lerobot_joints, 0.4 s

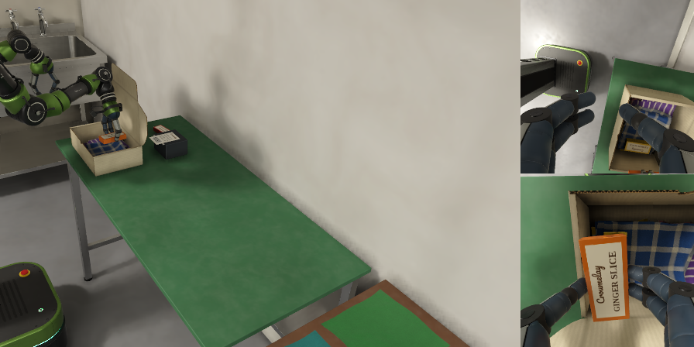R joints -25 22 77 -40 -109 -80, 560 -74 143, 0 0 -100, -8 100 0, 40, tips 0 -28 145, 12 28 146, -12 28 146. L joints -4 -15 140 -6 -85 -172, 390 210 254, -1 0 -100, 100 9 -1, 27, tips 0 22 145, 12 -22 146, -12 -22 147. Torso joints 795. Base. Camera -49 -1786 1071, 54 66 -52, 80 -59 9
{"right_j1.pos": -24.7, "right_j2.pos": 22.0, "right_j3.pos": 76.5, "right_j4.pos": -40.1, "right_j5.pos": -109.4, "right_j6.pos": -79.9, "right_grip.pos": 31, "right_thumb_x.pos": 0.0, "right_thumb_y.pos": -28.3, "right_thumb_z.pos": 144.6, "right_index_x.pos": 11.5, "right_index_y.pos": 28.5, "right_index_z.pos": 146.3, "right_middle_x.pos": -11.5, "right_middle_y.pos": 28.5, "right_middle_z.pos": 146.5, "left_j1.pos": -4.1, "left_j2.pos": -15.5, "left_j3.pos": 140.0, "left_j4.pos": -5.9, "left_j5.pos": -85.3, "left_j6.pos": -172.4, "left_grip.pos": 21, "left_thumb_x.pos": 0.0, "left_thumb_y.pos": 22.4, "left_thumb_z.pos": 145.3, "left_index_x.pos": 11.5, "left_index_y.pos": -21.6, "left_index_z.pos": 146.3, "left_middle_x.pos": -11.5, "left_middle_y.pos": -21.9, "left_middle_z.pos": 146.7, "t1.pos": 794.8, "forward.pos": 0.0, "left.pos": 0.0, "turn_left.pos": 0.0}

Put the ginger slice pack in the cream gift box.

{"right_j1.pos": -32.0, "right_j2.pos": 30.3, "right_j3.pos": 58.9, "right_j4.pos": -35.2, "right_j5.pos": -109.1, "right_j6.pos": -64.1, "right_grip.pos": 20, "right_thumb_x.pos": 0.0, "right_thumb_y.pos": -17.1, "right_thumb_z.pos": 141.5, "right_index_x.pos": 11.5, "right_index_y.pos": 19.5, "right_index_z.pos": 143.7, "right_middle_x.pos": -11.5, "right_middle_y.pos": 17.8, "right_middle_z.pos": 144.3, "left_j1.pos": -4.1, "left_j2.pos": -15.5, "left_j3.pos": 140.0, "left_j4.pos": -5.8, "left_j5.pos": -85.3, "left_j6.pos": -172.4, "left_grip.pos": 22, "left_thumb_x.pos": 0.0, "left_thumb_y.pos": 22.9, "left_thumb_z.pos": 145.2, "left_index_x.pos": 11.5, "left_index_y.pos": -21.6, "left_index_z.pos": 146.2, "left_middle_x.pos": -11.5, "left_middle_y.pos": -22.9, "left_middle_z.pos": 146.5, "t1.pos": 794.8, "forward.pos": 0.0, "left.pos": 0.0, "turn_left.pos": 0.0}
